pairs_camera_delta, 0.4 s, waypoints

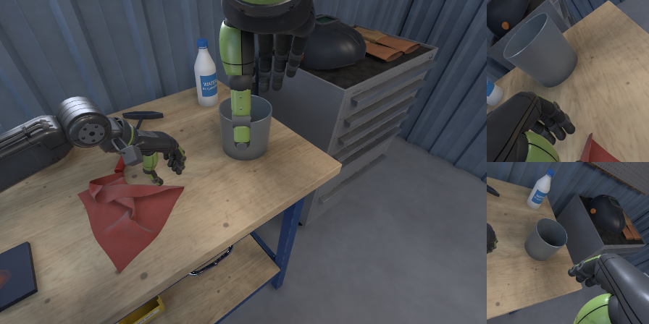R 7 -64 292, 0 73 69, 15 -68 72, 96, tips 15 -12 123, 21 106 124, 4 106 125, -13 107 122, -28 104 102. L -174 29 602, 1 72 69, -67 52 -53, 34, tips 15 -22 124, 21 -71 125, 4 -72 125, -12 -71 121, -28 -74 109. Camera 502, 0 -73 -69

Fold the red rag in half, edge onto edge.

R: position x=+0 y=+0 z=+0 rotation rx=+0.1 ry=+0.0 rz=+0.0 | L: position x=+11 y=+17 z=+20 rotation rx=+0.3 ry=-16.0 rz=-15.3 grip=+1 thumb thumb_x=+0 thumb_y=+0 thumb_z=+0 index index_x=+0 index_y=+0 index_z=+0 middle middle_x=+0 middle_y=+0 middle_z=+0 ring ring_x=+0 ring_y=+0 ring_z=+0 little little_x=+0 little_y=+0 little_z=+0
